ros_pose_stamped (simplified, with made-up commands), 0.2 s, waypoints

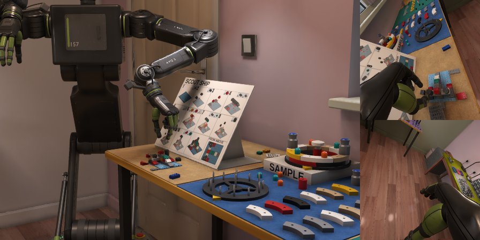R 493 -165 352, 0 0 -100, 100 0 0, 96, tips 15 -12 123, 21 106 124, 4 106 125, -13 107 122, -28 104 102. L 442 311 94, 2 -3 -100, -61 -79 1, 11, tips 15 -28 124, 15 -66 126, 6 -43 74, -10 -40 66, -22 -40 59. Base. Camera 1983 328 416, -98 2 -17, 3 100 -1
right_pose: {position: {x: 0.4931, y: -0.1653, z: 0.3523}, orientation: {x: -0.707, y: -0.707, z: 0.001, w: 0.001}}
right_gripper: {position: 0.0960}
right_thumb: {thumb_x: 0.0150, thumb_y: -0.0120, thumb_z: 0.1231}
right_index: {index_x: 0.0211, index_y: 0.1056, index_z: 0.1242}
right_middle: {middle_x: 0.0039, middle_y: 0.1063, middle_z: 0.1253}
right_ring: {ring_x: -0.0125, ring_y: 0.1067, ring_z: 0.1216}
right_little: {little_x: -0.0282, little_y: 0.1044, little_z: 0.1022}
left_pose: {position: {x: 0.4415, y: 0.3107, z: 0.0936}, orientation: {x: 0.946, y: -0.323, z: 0.016, w: 0.012}}
left_gripper: {position: 0.0114}
left_thumb: {thumb_x: 0.0148, thumb_y: -0.0281, thumb_z: 0.1240}
left_index: {index_x: 0.0150, index_y: -0.0656, index_z: 0.1255}
left_middle: {middle_x: 0.0061, middle_y: -0.0434, middle_z: 0.0743}
left_ring: {ring_x: -0.0102, ring_y: -0.0401, ring_z: 0.0659}
left_little: {little_x: -0.0218, little_y: -0.0396, little_z: 0.0592}
base: {forward: 0.0000, left: 0.0000, turn_left: 0.000}

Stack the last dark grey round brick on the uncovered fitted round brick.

right_pose: {position: {x: 0.4926, y: -0.1652, z: 0.3524}, orientation: {x: -0.707, y: -0.707, z: 0.001, w: 0.001}}
left_pose: {position: {x: 0.4599, y: 0.3324, z: 0.1365}, orientation: {x: 0.961, y: -0.274, z: 0.037, w: 0.023}}
left_gripper: {position: 0.0117}
left_thumb: {thumb_x: 0.0146, thumb_y: -0.0280, thumb_z: 0.1240}
left_index: {index_x: 0.0148, index_y: -0.0660, index_z: 0.1255}
left_middle: {middle_x: 0.0058, middle_y: -0.0433, middle_z: 0.0735}
left_ring: {ring_x: -0.0103, ring_y: -0.0406, ring_z: 0.0654}
left_little: {little_x: -0.0211, little_y: -0.0397, little_z: 0.0587}
